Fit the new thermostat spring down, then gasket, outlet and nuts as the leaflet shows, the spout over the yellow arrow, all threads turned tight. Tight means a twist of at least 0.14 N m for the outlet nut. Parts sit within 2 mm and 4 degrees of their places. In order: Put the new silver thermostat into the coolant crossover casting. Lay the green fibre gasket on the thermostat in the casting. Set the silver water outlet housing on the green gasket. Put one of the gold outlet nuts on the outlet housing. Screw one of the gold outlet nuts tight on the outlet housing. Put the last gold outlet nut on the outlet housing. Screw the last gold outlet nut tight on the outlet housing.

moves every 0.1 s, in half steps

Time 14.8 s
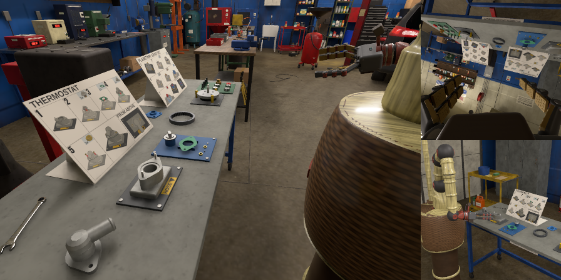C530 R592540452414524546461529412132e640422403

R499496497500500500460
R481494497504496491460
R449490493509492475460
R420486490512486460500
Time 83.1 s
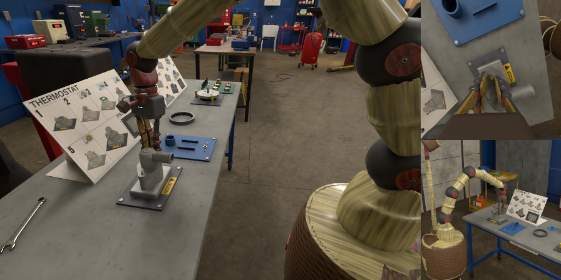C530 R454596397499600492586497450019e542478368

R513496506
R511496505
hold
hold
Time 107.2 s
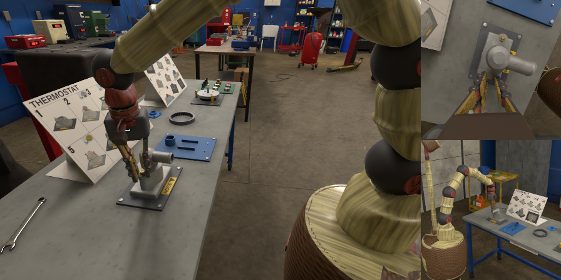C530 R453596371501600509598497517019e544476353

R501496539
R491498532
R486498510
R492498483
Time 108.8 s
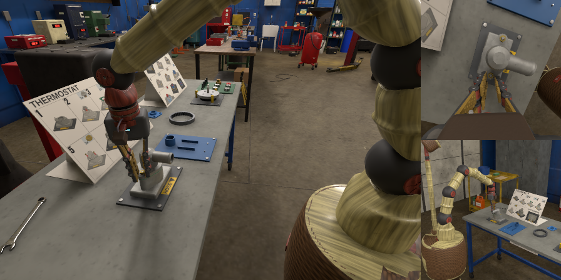C530 R452596371501600508598497517019e544476353

R501496539
R491498532
R486498510
R493498481
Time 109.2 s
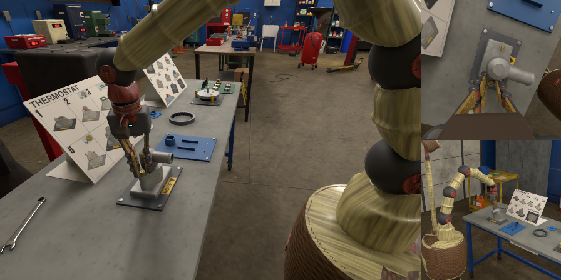C530 R451596376501600508598497517019e542477355

R503496466
R509496479
R508496506
R506496516
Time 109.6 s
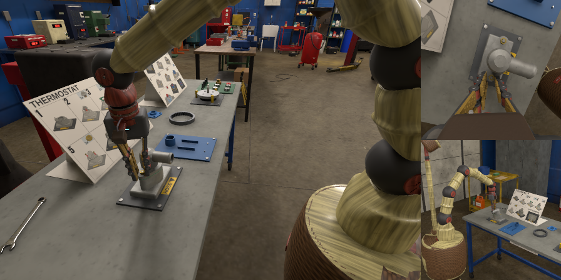C530 R451596372502600509598497517019e543477354

hold
hold
hold
hold
hold
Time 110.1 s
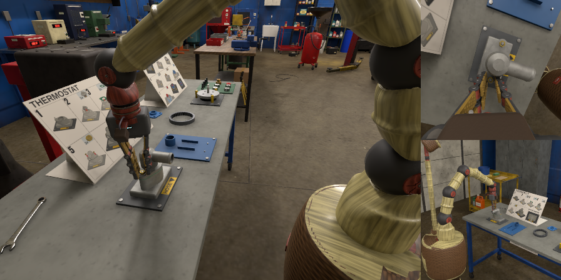C530 R452596374501600508598497517019e543477354

R501496510
R497496515
R494496513
R493496500
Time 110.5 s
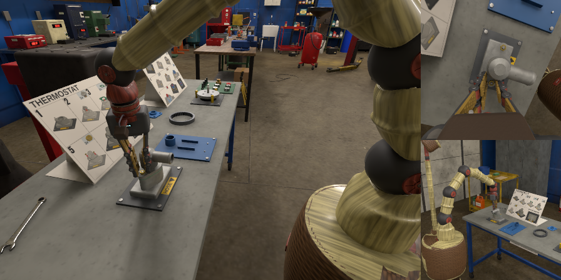C530 R451596376501600508598497517019e542477355

R499498480
R507498464
R517496471
R520496492
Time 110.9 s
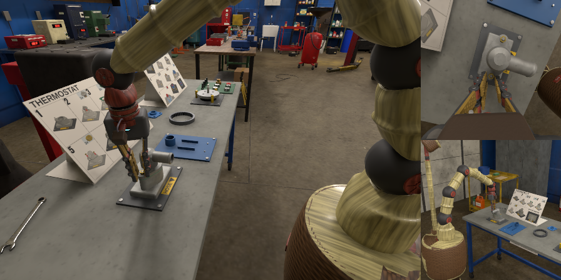C530 R452596371501600509598497517019e543477353

R513496520
R501496539
R492498531
R486498510
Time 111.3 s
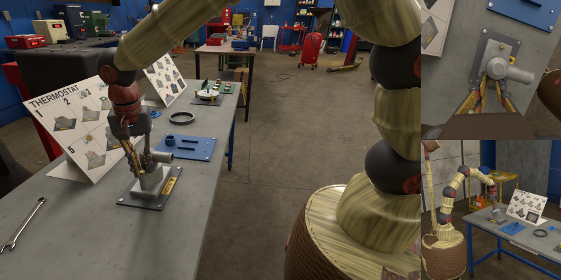C530 R451596376501600508598497517019e543477355

R492498480
R503496463
R515496469
R519496489
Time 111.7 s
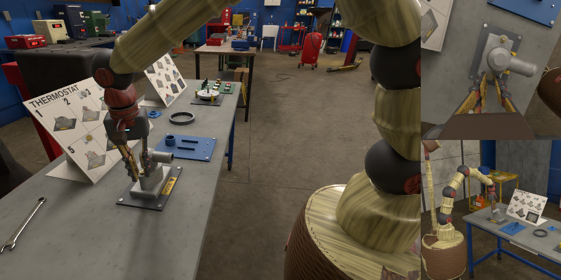C530 R452596371502600509598497517019e543477353

R514496519
R501496539
R492496533
R485496512
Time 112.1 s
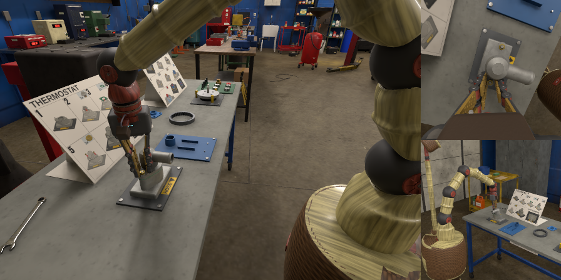C530 R451596376501600508598497517019e543477355

R493498481
R503498463
R515496469
R518494491
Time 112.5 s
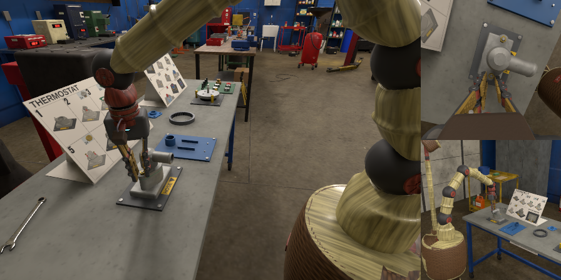C530 R452596371501600508598497517019e543477353

R513496520
R502496540
R491498532
R486496510
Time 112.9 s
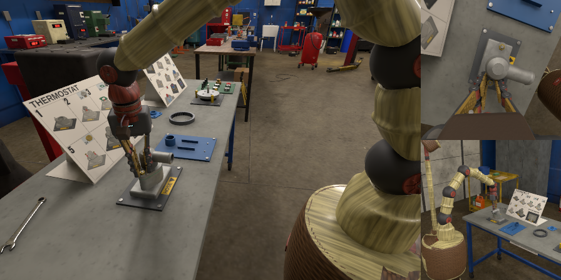C530 R451596376501600508598497517019e543477355

R493498481
R504496464
R515496469
R520496492
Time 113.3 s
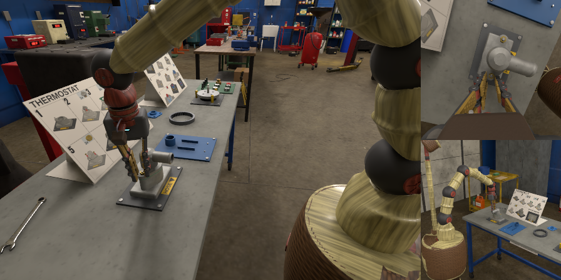C530 R452596371502600509598497517019e543477353

R513496520
R501496539
R493496532
R486496510
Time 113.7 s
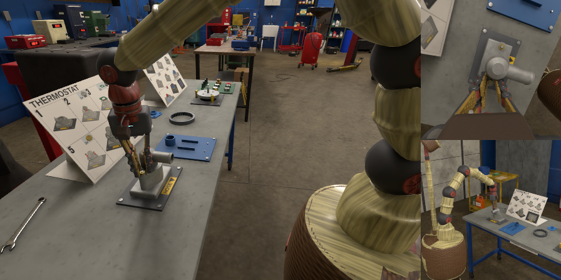C530 R451596376501600508598497517019e543477355

R492498480
R503498463
R515496469
R518494491
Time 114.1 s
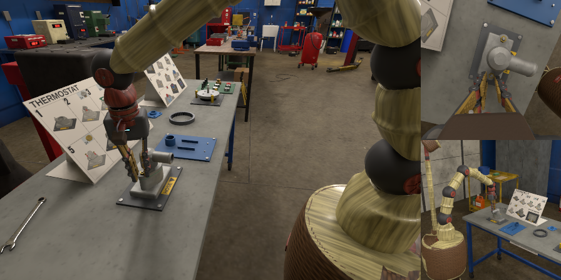C530 R452596371501600509598497517019e543477353

R515496522
R502496540
R491498532
R485498509
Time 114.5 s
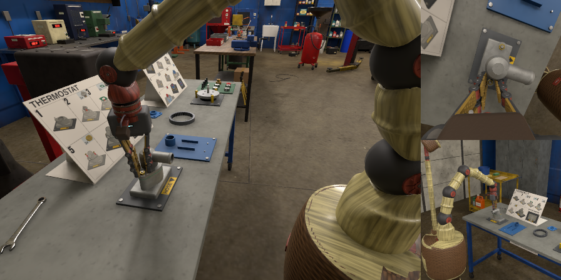C530 R451596376501600508598497517019e543477355

R493498481
R503496466
R509496479
R508496506
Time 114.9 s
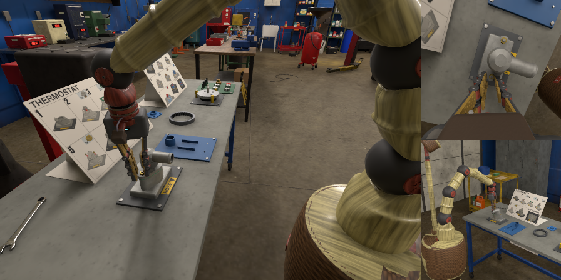C530 R451596372501600509598497517019e543477353

R508498517
hold
R503496502
hold
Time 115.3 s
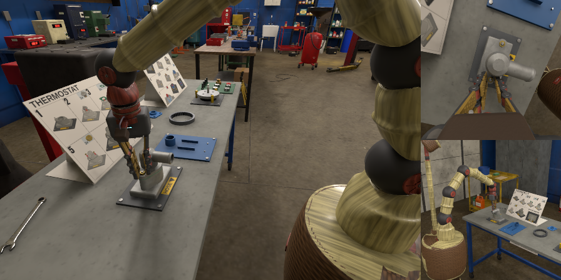C530 R452596374501600508598497517019e543477354

R502496501
R501496510
R497496515
R494496513
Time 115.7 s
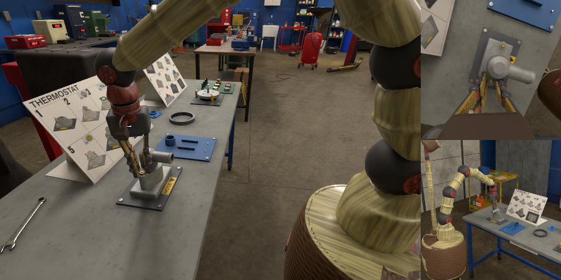C530 R451596376501600508598497517019e543477355

R494496501
R499496480
R507496464
R515496469
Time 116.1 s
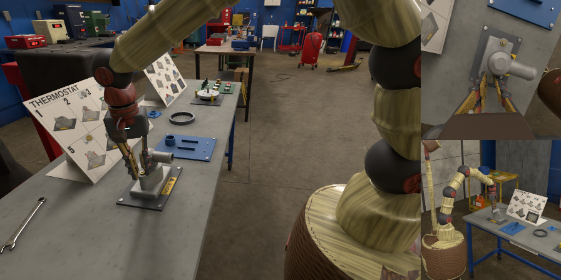C530 R451596372502600509598497517019e542478353

R519496489
R514496519
R501496539
R492498533
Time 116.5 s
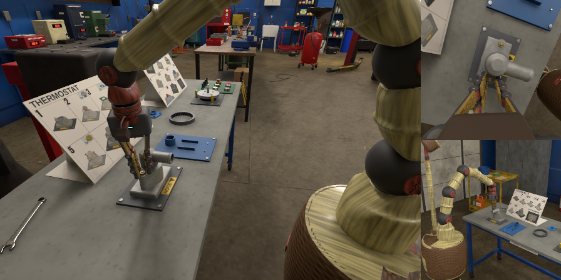C530 R452596374501600509598497517019e544477354

R486498510
R493498481
R502496465
R507496478
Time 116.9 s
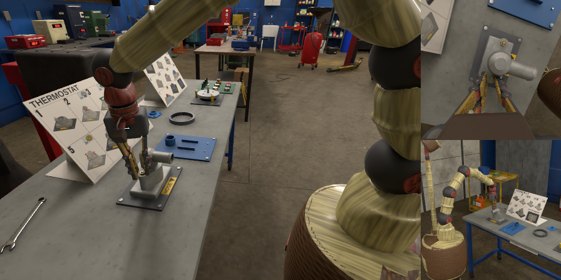C530 R451596372502600509598496517019e542478354

R508496503
R507496514
hold
hold
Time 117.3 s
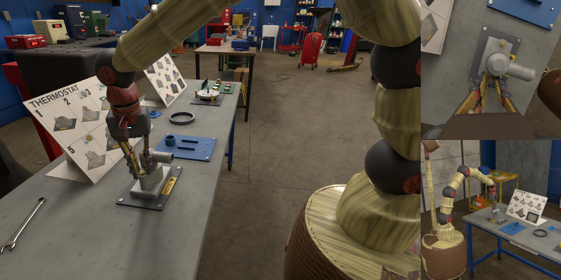C530 R452596374501600508598497517019e543477354

hold
hold
hold
R502496501499470497500
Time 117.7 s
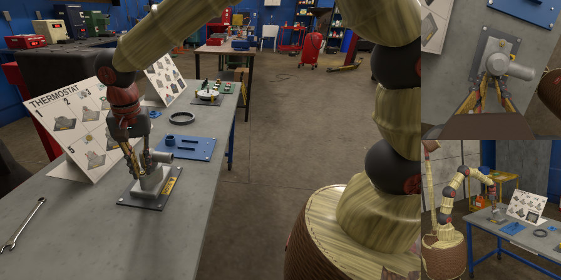C530 R452596374501600508598497518019e543477354

R502496501499440494500
R503498499499424494500
R507498497499428494481
R507496497501454496500
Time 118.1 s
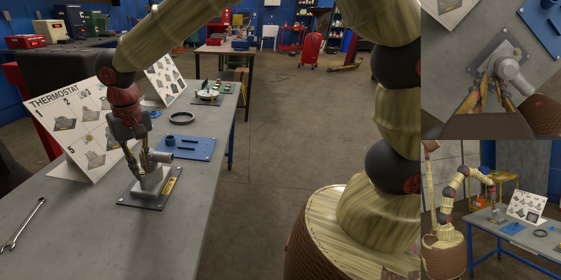C530 R452596374501600508580494559019e543477354

R506496499499482497500
R502496501
hold
hold
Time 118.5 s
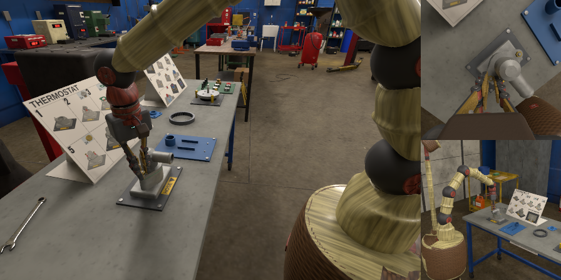C530 R452596373502600508575493565013e543477354

hold
hold
hold
hold
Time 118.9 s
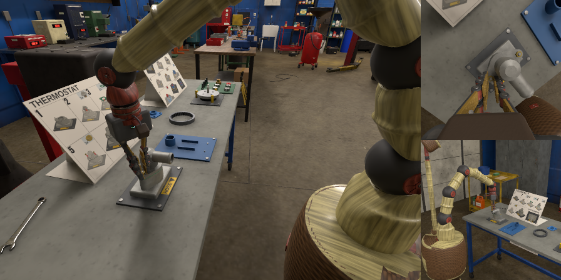C530 R452596373502600508575493565012e543477354

R502496501502504501500
R502496501501524503500
R502498501501546506500
R502498501501560506500
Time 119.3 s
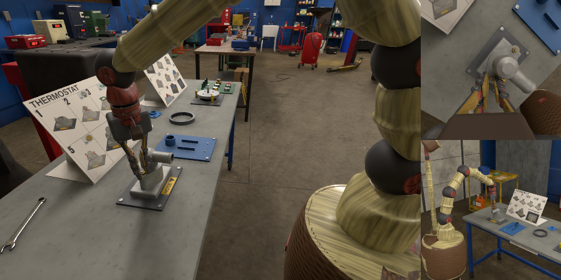C530 R452596373501600508587495548012e543477354

R502498501501564506500
R502498501501564506500
R502498501501560506500
R504498501502540504500
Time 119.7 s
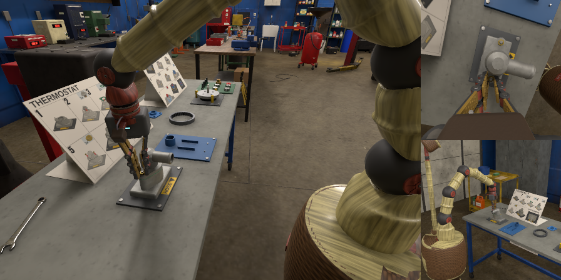C530 R452596374502600508600498509012e543477354

hold
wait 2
R503496499500500500510
R503496502500500500507
hold
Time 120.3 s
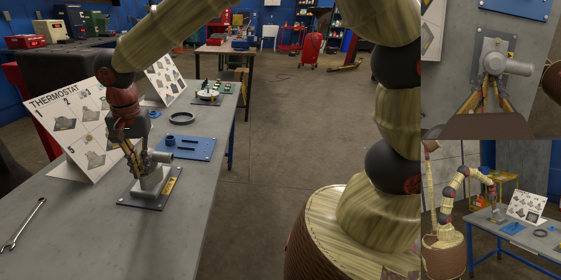C530 R452596374502600509600498504012e543477354

hold
hold
hold
hold
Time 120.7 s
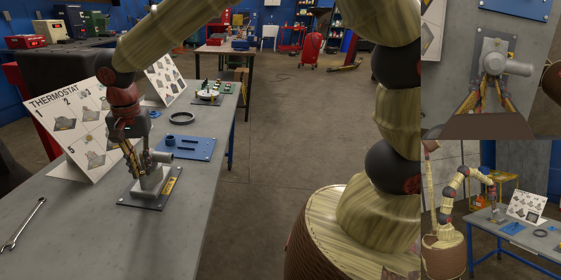C530 R452596374502600509600498505019e543477354

hold
R502496501498480499500
R503496499498464496500
R503496499498454496500
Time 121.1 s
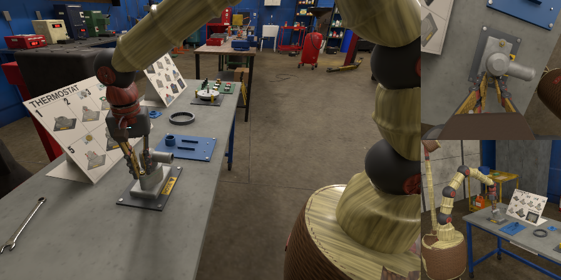C530 R452596374502600508598496521019e543477354

R504498498499458497481
R504496498501472498500
hold
hold
